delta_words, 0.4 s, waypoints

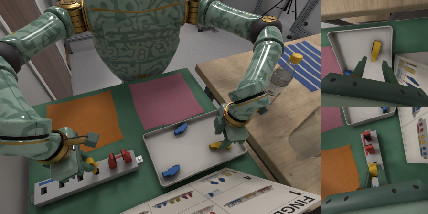R -179 492 174, 23 97 10, 38 1 -93, 17. L 218 527 275, -1 100 -1, 6 -1 -100, 44. Base. Camera 595, 3 80 61, 100 -4 0

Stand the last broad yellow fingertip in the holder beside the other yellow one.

R down 4 tipaway 0 close 17 L up 1 tipaway 0 B500500500
